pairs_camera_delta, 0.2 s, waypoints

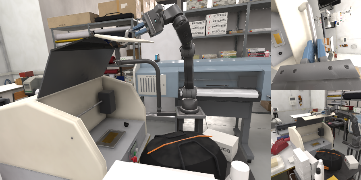R 4 -254 700, -90 43 -2, -43 -90 -10, 12. Camera 461, -6 -97 -25

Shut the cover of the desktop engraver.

position x=+30 y=+50 z=+2 rotation rx=-0.5 ry=+2.3 rz=-4.7 grip=-4
